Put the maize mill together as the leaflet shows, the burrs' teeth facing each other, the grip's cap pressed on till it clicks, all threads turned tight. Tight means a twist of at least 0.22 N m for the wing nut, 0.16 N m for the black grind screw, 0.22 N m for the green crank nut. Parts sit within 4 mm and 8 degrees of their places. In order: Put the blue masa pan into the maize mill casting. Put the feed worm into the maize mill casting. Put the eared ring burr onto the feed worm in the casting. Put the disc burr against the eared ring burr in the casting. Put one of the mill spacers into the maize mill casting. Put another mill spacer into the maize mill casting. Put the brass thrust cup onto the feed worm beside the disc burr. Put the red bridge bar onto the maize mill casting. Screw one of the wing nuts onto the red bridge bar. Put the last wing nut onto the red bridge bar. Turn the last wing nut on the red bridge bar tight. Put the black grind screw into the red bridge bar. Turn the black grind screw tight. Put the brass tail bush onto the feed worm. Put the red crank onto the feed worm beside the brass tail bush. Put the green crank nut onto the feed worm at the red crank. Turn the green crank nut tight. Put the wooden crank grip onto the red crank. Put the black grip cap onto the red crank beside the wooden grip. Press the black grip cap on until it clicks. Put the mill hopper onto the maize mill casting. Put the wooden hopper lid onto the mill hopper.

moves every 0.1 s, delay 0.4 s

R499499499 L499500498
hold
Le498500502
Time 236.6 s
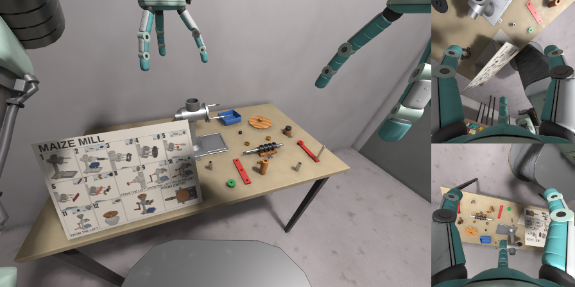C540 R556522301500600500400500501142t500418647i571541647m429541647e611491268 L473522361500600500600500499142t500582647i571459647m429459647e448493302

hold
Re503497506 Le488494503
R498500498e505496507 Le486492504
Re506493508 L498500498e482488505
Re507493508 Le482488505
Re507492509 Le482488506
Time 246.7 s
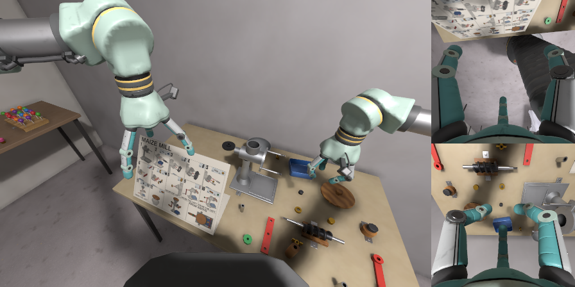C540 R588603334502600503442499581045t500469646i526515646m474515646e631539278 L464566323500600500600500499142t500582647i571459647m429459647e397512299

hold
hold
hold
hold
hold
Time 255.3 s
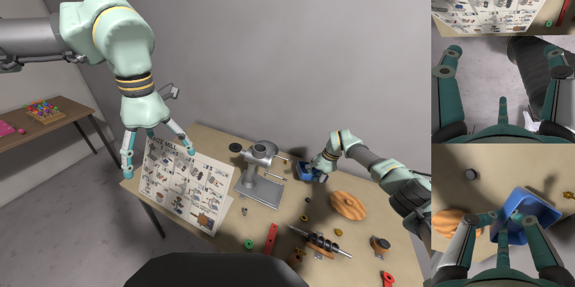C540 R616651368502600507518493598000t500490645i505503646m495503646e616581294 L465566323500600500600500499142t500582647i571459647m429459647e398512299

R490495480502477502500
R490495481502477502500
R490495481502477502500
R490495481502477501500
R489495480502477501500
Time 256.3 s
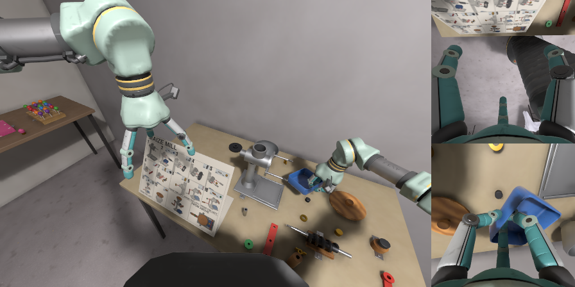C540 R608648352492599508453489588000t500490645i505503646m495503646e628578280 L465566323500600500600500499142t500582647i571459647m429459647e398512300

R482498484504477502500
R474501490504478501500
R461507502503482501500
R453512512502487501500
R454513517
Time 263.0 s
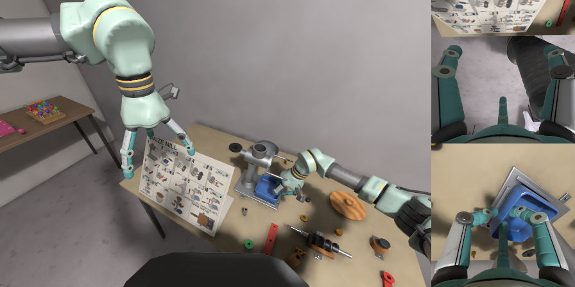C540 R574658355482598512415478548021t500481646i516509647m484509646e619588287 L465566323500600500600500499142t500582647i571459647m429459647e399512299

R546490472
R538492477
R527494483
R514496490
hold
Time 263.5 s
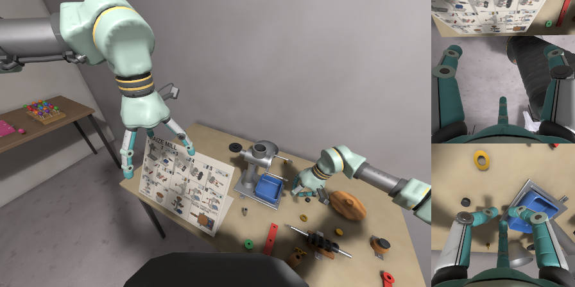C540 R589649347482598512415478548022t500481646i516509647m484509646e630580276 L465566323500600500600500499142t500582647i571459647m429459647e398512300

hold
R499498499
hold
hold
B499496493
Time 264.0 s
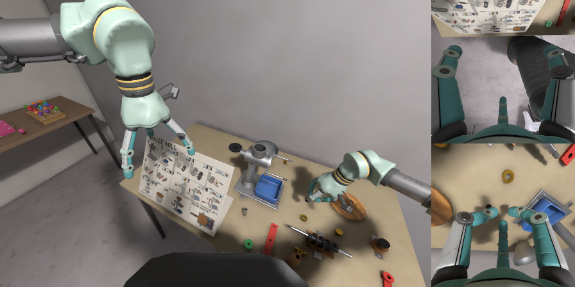C540 R601647340482598512415478548022t500481646i516509647m484509646e635576268 L465566323500600500600500499142t500582647i571459647m429459647e398512300

B498488478
B496478460
B495470446
B493466439
B494466440
B495472450
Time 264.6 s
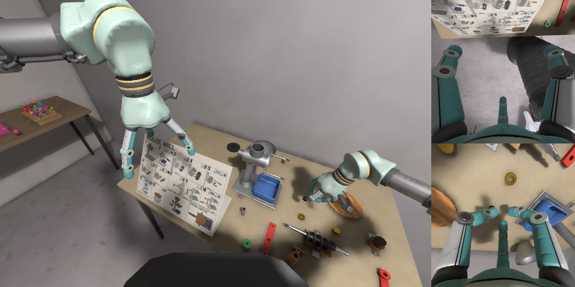C540 R601647340482598512415479548022t500481646i516509647m484509646e637576267 L465566323500600500600499499142t500582647i571459647m429459647e400512299

B497481467
B498493486
hold
hold
hold
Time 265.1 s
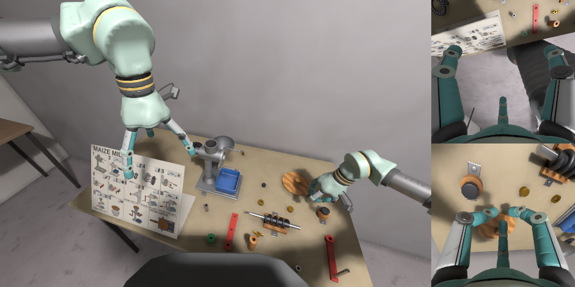C540 R600648340481597512415478548022t500481646i516509647m484509646e633576267 L464565323499600500600501499142t500582647i571459647m429459647e396511300

hold
hold
hold
hold
hold
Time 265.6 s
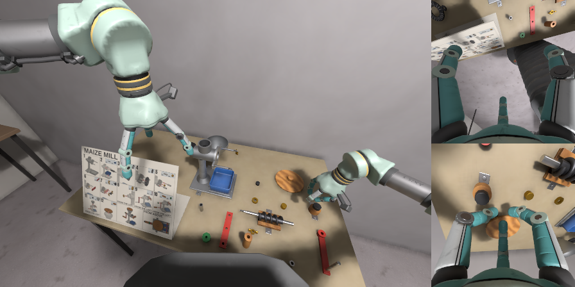C540 R601647340482598512415479548022t500481646i516509647m484509646e637576268 L465566323501600500600499499142t500582647i571459647m429459647e400512299

hold
hold
hold
R500499499500499500500t500499500i501501500m499501500
R497499497501496500500t500490500i508505500m491505500
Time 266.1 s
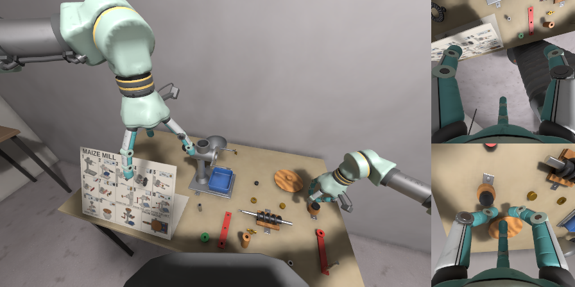C540 R600647340482598512415478548022t500481646i516509647m484509646e635576268 L465566323500600500600500499142t500582647i571459647m429459647e398512300

R492498495501491500500t500482500i515509500m484509500
R487498493502485500500t500480500i518510500m482510500
R484499492503481501500
R483499491504478501500m493504500
R483500490504477501500
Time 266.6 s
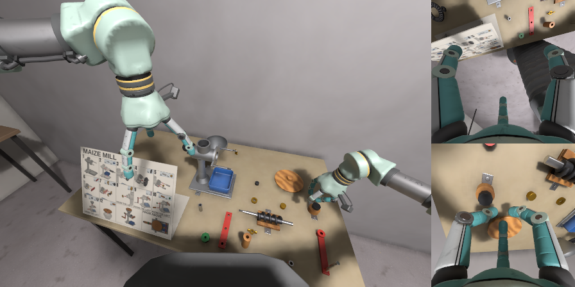C540 R600647340482598512415478547026t500479646i518510647m482510646e635576268 L465566323500600500600500499142t500582647i571459647m429459647e398512300

R483499490504477501500i501501500
R483500491504477501500
R483499491504478501500
R482499491504478501500
R482499490505478502500
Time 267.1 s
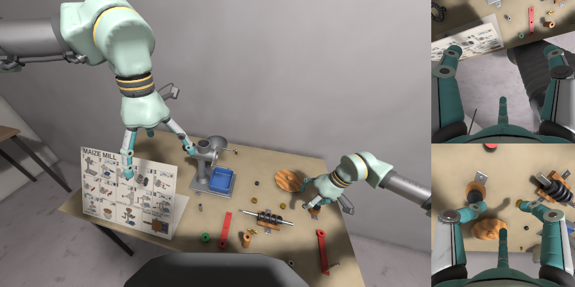C540 R595647337478597511405476522065t500459646i535520647m465520646e636576267 L465566323500600500600500499142t500582647i571459647m429459647e398512300

R482499491505477502500
R483500490505477502500
R483499491506478501500
R483499490506478502500
R483499490506478502500
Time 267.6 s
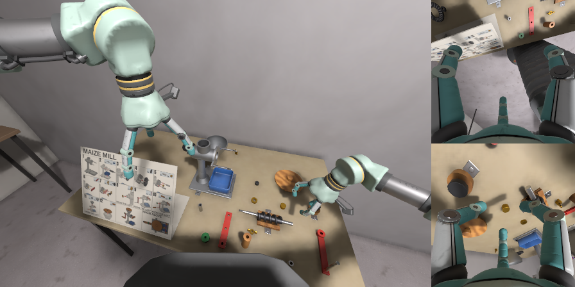C540 R587648334473596508404474488066t500459646i536520647m465520646e636577267 L465566323500600500600500499142t500582647i571459647m429459647e398512300

R483500491506478502500
R483500491506478502500
R482499491507478502500
R483499491507478502500
R482499490507478502500
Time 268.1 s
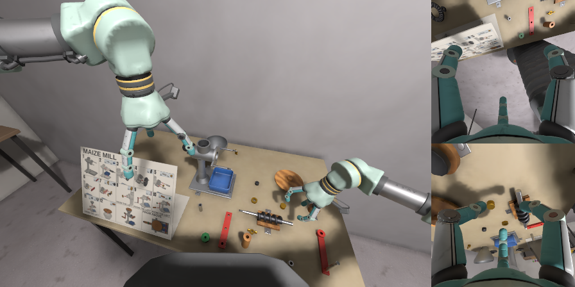C540 R580648330468594506414474456066t500459646i536520647m465520646e635577267 L465566323500600500600500499142t500582647i571459647m429459647e398512300

R483499490507478503500
R483499490507479503500
R483499491508479503500
R483500491508479503500
R483500491508479503500
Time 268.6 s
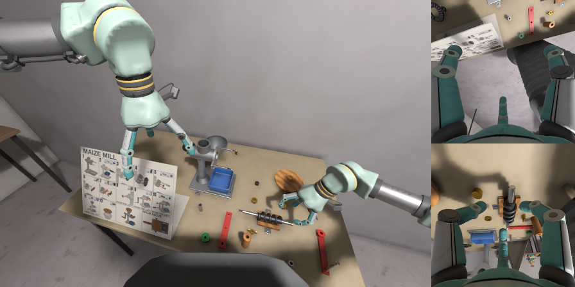C540 R573648326463593504434477428066t500459646i536520647m465520646e635578268 L465566323500600500600500499142t500582647i571459647m429459647e398512300

R485499492507482502500
R488499494506486502500
R493499496
hold
hold
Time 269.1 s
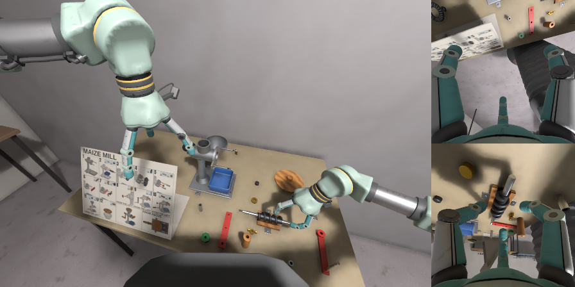C540 R566649323458591502461484409066t500459646i536520647m465520646e634579268 L465566323500600500600500499142t500582647i571459647m429459647e398512300

hold
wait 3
Rt500481500i494496502m506497502
Ri495497502
Rt500483500i495497502
Ri493496502m506496502
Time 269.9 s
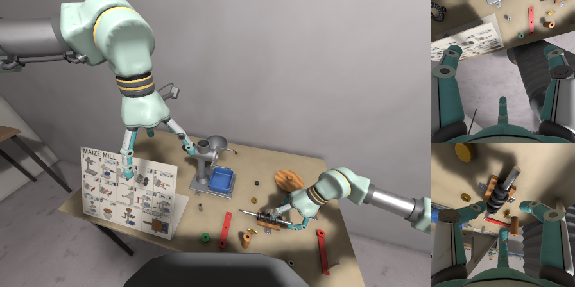C540 R563649321456590502473488404066t500459646i536520647m465520646e634580269 L465566323500600500600500499142t500582647i571459647m429459647e398512300

Ri493496501m507496501
Ri491495500m507496500
Ri490494498m509495499
Ri490494498m509495498
Ri490494497m509495498
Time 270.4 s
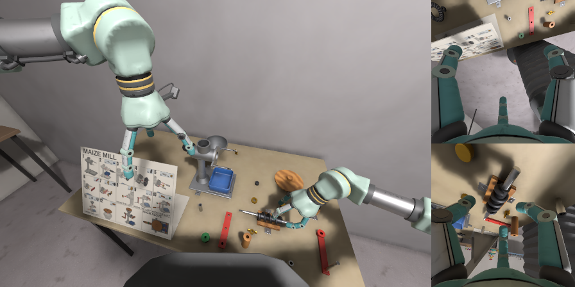C540 R563649321456590502473488405069t500439647i529516650m471517649e634580268 L465566323500600500600500499142t500582647i571459647m429459647e398512300

Rm508495498
Ri495498499
hold
Rm502499500
hold
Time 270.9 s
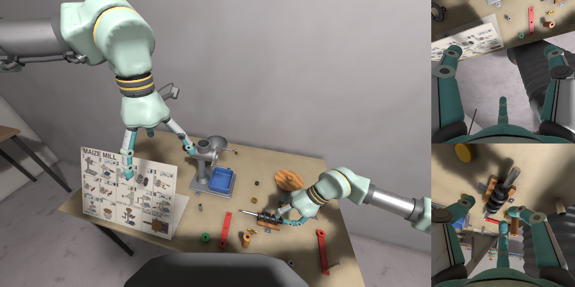C540 R563649321456590502473488405049t500439647i515508647m484510648e634580268 L465566323500600500600500499142t500582647i571459647m429459647e399512300

R496503498
R491511496500501500500
R485521494
R481528493500502500500e490517508
R481530495
R484527498
R490520502
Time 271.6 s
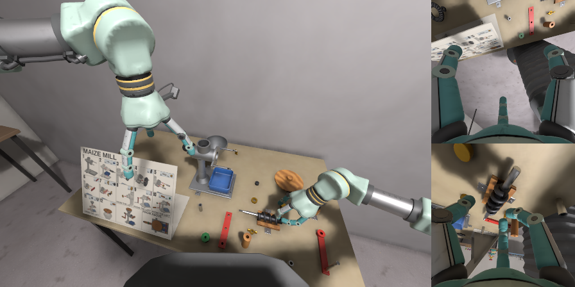C540 R562650321456590502472488405043t500439647i512507647m488507647e634581269 L465566323500600500600500499142t500582647i571459647m429459647e398512300

R495511506
R499504506
Ri502499501
Ri505498501 L499499499
Ri508497502
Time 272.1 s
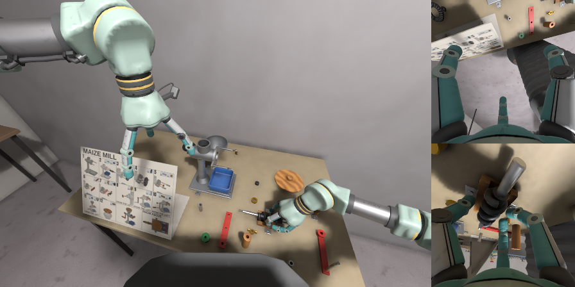C540 R556662320456590502471488405043t500439647i512507647m488507647e630588272 L465566323500600500600500499142t500582647i571459647m429459647e399512300

Ri510496502m499498499
Ri512496503
Ri513496504m498497499
Rt500509500i511495503m500496499
Rt500522500i508494503m502496500
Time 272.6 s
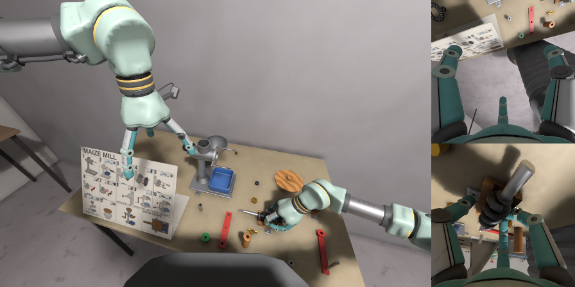C540 R555663322456590502471488405042t500439647i509507646m489507647e629588273 L465566323500600500600500499142t500582647i571459647m429459647e399512300

Rt500520500i506494502m505496500
Rt500517500i504495502m507497500
Rt500517500i503496502m507497500
Rt500517499i502497501m507497498
Ri501496501m505495497
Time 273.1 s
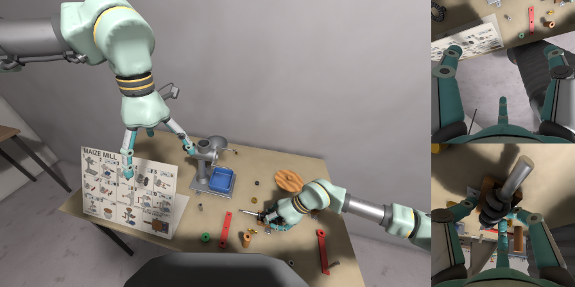C540 R555662322456590502471488405036t500447647i511505646m488505646e629588273 L465566323500600500600500499142t500582647i571459647m429459647e399512300

Ri501494499m500495497
Ri500493498m494494499
hold
hold
Ri500497499m500496498
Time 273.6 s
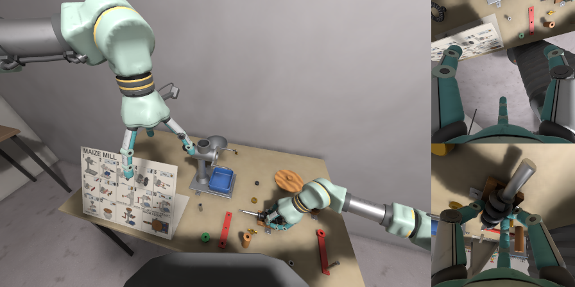C540 R555662322456590503471489405030t500456649i511508648m492508648e629588273 L465566323500600500600500499142t500582647i571459647m429459647e399512300

Ri499496498m502494497
Ri499494498m502492496
Ri499492497m503489495
R502497497i499490497m503486495
R508485497i499488496m504485495
R513469498
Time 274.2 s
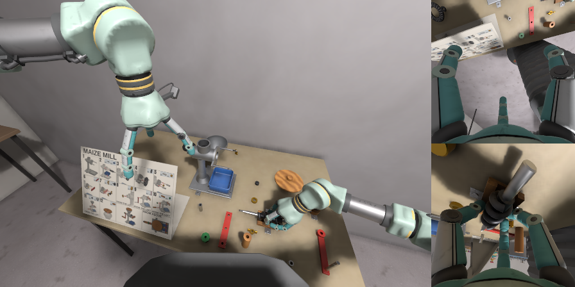C540 R555662322457590504471490405031t500457649i510508647m489509647e629588273 L465566323500600500600500499142t500582647i571459647m429459647e399512300

R516449501
R512434504501500500500
R505428507502499500500
R497427510
R491429515501498500500
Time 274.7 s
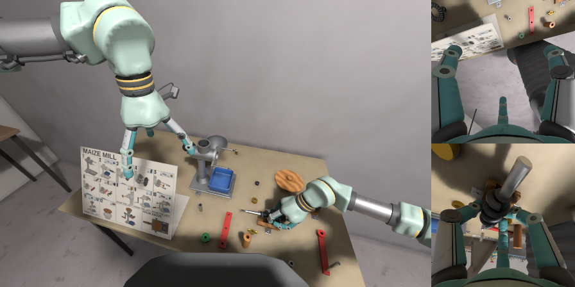C540 R558657321457590502471488405029t500455649i511504646m490505646e630586271 L465566323500600500600500499142t500582647i571459647m429459647e399511299

R488431519502499500500
R485434524502499499500
R482441530503499499500e484477534
R476454539504499500500
R471469548505499500500
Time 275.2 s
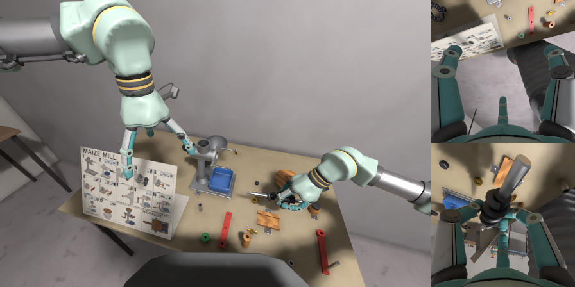C540 R559629326457590503472490405029t500455649i511504646m491505646e634574273 L465565323500600500600500499142t500582647i571459647m429459647e398511300

R467486554505499500500
R465501555505500500500
R466518550505500499500
R469529540
R475534525504500500500
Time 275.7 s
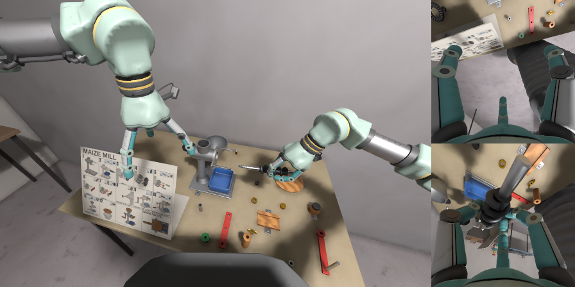C540 R550609342457590507473494404029t500455649i511504646m491505646e626566287 L465566323500600500600500499142t500582647i571459647m429459647e398511300

R483529512
R491518503502501500500
hold
hold
hold
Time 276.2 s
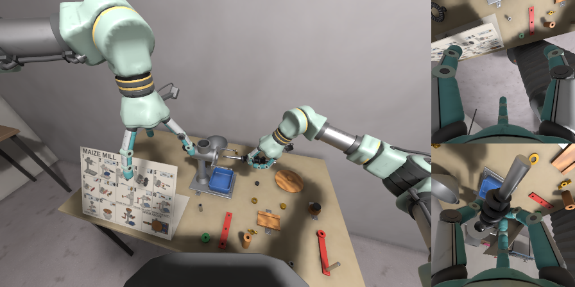C540 R537619360457590511474499404029t500455649i511504646m491505646e611570301 L465566322500600500600500499142t500582647i571459647m429459647e399511299

hold
hold
hold
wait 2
R501496498
hold
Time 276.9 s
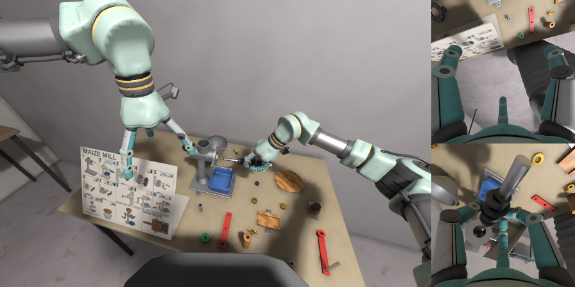C540 R536623361458590512473500404029t500455649i511504646m491505646e609573302 L465566323500600500600500499142t500582647i571459647m429459647e399511299

hold
R500497498
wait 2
R494497498501503501500
R487496498501506502500
R475495501501506503500
R467495504501504502500
R460496508501502501500
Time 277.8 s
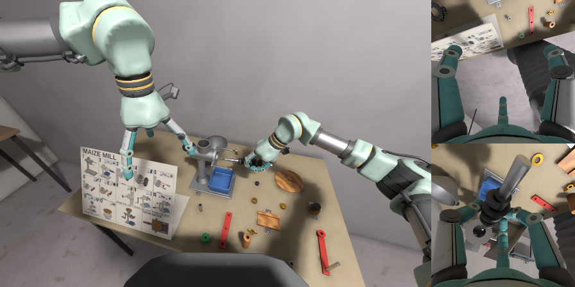C540 R536622361458590512473500404029t500455649i511504646m491505646e609573302 L465566323500600500600500499142t500582647i571459647m429459647e399511299

R458497509
R462497509
R469497507
R481497504
R491497501
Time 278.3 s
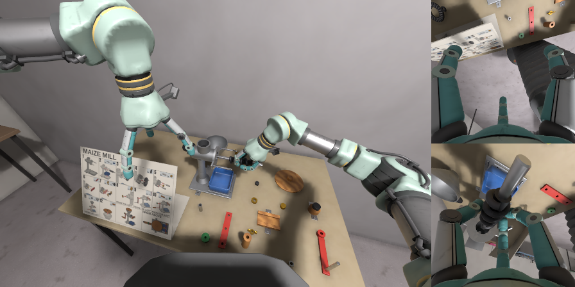C540 R524622363456589515467500406029t500455649i511504646m491505646e604575306 L465566323500600500600500499142t500582647i571459647m429459647e398511299

hold
hold
hold
hold
R499497499
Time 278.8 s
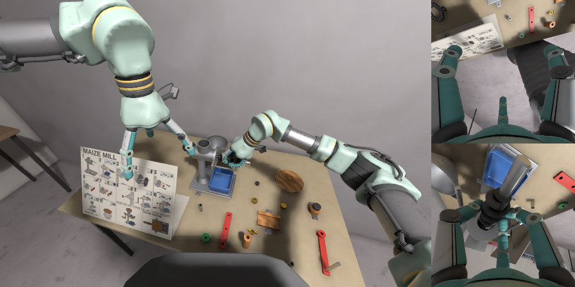C540 R514622365456589515467500406029t500455649i511504646m491505646e594575311 L465566322500600500600500499142t500582647i571459647m429459647e399511299

R498497499
R496497500
R495497500
R493497500
R493497500
R493497501
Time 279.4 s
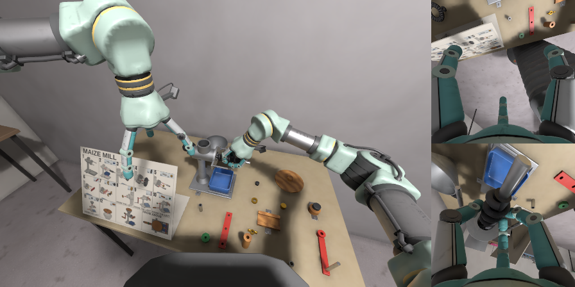C540 R514622366456589515466500406029t500455649i511504646m491505646e594575311 L465566323500600500600500499142t500582647i571459647m429459647e399511299

R493497501
R494497501
R493497500
R494497500
R493498500
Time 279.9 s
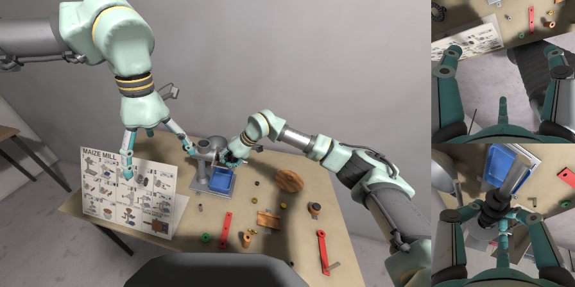C540 R511622366456589515467500406029t500454649i511504646m491505646e592575312 L465566323500600500600500499142t500582647i571459647m429459647e399511299

R495498500
R496498500501500501500
R497498499
R498498499501500502500
R498498499501500502500
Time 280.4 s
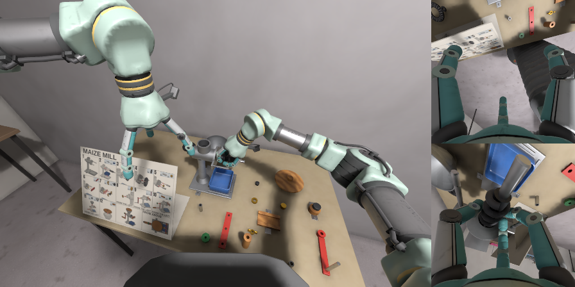C540 R508622367456589515467500406029t500454649i511504646m491505646e589575314 L465566323500600500600500499142t500582647i571459647m429459647e399511299

R498498499501500502500i498502501m499501501
R498498499501500502500i497505502m498502502
R497498499i495506501m496502502
Ri494502500m495498502
R500497497i495497498m494494501
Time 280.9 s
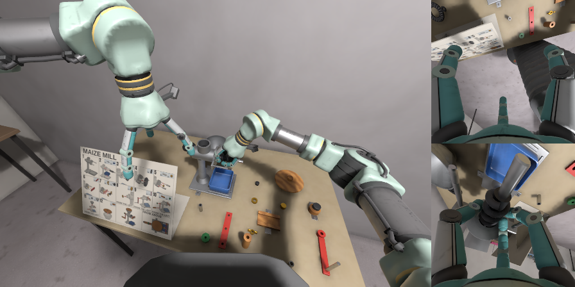C540 R507622368455588516466500406029t500454649i512504646m491505646e588576314 L465566323500600500600500499142t500582647i571459647m429459647e399511299

R499497496i498492497m493491500
R499498496500500499500
Ri504495499m500496498
Ri506493499m500494498
Ri508491498m500492497
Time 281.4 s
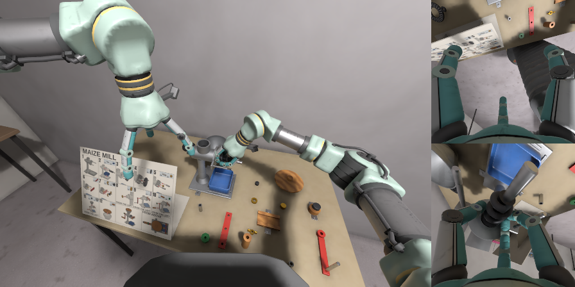C540 R507622368453587517466500406029t500459649i507511648m491510648e588577313 L465566322500600500600500499142t500582647i571459647m429459647e398511299

Ri506490498m499489497
R499499496i503489497m499488497
Ri498489497
R499499497
hold
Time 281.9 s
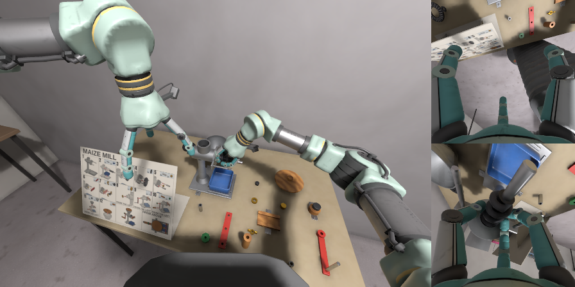C540 R507622368454587517466500406030t500458649i512508647m491508647e589577313 L465566322500600500600500499142t500582647i571459647m429459647e398511299

R499499498
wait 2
Rt500482499i495504500m497502500
Rt500478498i493506499m496503500
Rt500475497i491508498m494504500
R500501499t500488498i498502500m492505502
R500501499499500500500t500502500i502498500m490505503
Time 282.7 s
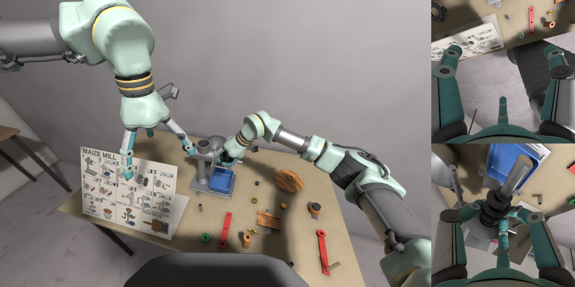C540 R507622368454587517466500406031t500455649i515504647m491506646e589577313 L465566323500600500600500499142t500582647i571459647m429459647e399511299

R500500499t500509501i506495501m490503505
Rt500511501i504497501m493498504
R499500499m497493502
Rm499490500
R499501500m502487499
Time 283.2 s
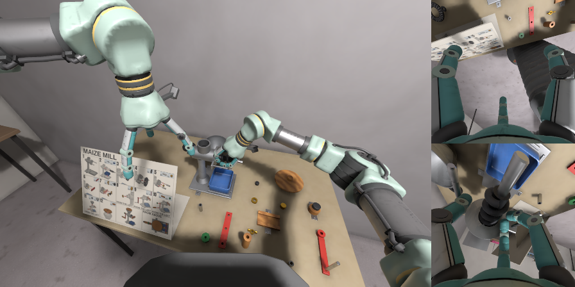C540 R507622368453587517467500406046t500434647i508509646m489510645e589577314 L465566323500600500600500499142t500582647i571459647m429459647e399512300

Ri499500500m503486497
Rm503487495
Rm499495497
Rm495501499
R500498498m494505500
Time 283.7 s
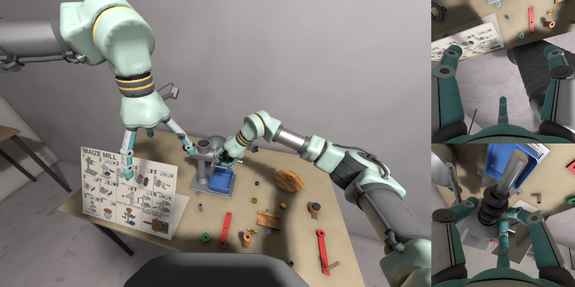C540 R507622368453587516467500406039t500444648i512507647m489507647e589577314 L465566323500600500600500499142t500582647i571459647m429459647e399512300

R499493495m495507500
R501483492m494510502
R506469491m493512504
R515466492m497504503
R522474492m501497501
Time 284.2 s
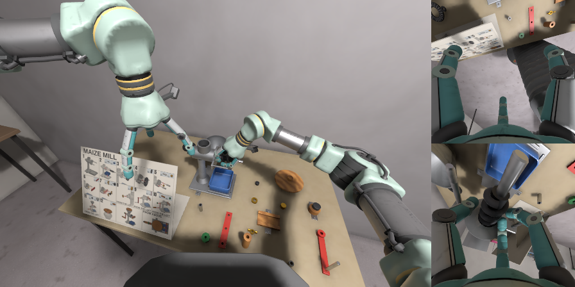C540 R507622368453587516467499406036t500444648i512507647m491503644e589577314 L465566323500600500600500499142t500582647i571459647m429459647e399512300

R521487493m503493500
R514496495
hold
hold
hold
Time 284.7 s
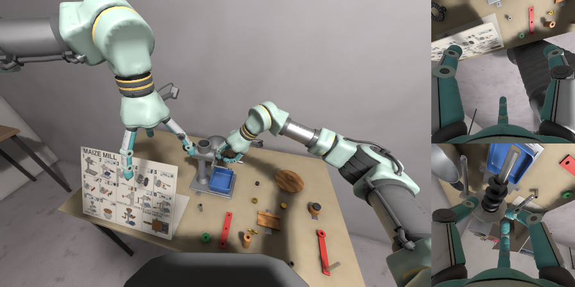C540 R510612365453587516466500406043t500444648i512507647m485513647e593572313 L465566323500600500600500499142t500582647i571459647m429459647e399511299

hold
R504497498503498503500t500503499i509505500m491505500
R508495498505496507500t500511499
R514494498508493512500
R517494499510491516500t500511499
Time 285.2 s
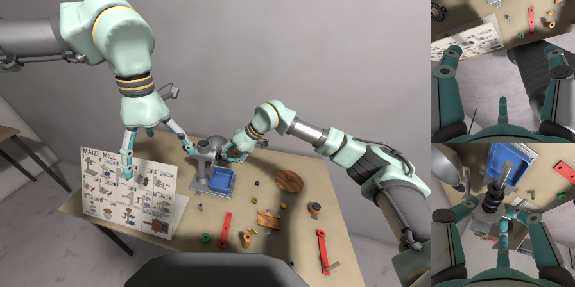C540 R514612364453587516466499406039t500444648i512507647m488507647e596571312 L465566323500600500600500499142t500582647i571459647m429459647e399512299

R519495499511491518500t500512500
R519495499512491518500t500512500
R519496498513492518500t500512500
R518497498514492517500t500513500
R518499498514493518500t500505498i493496497m507496497
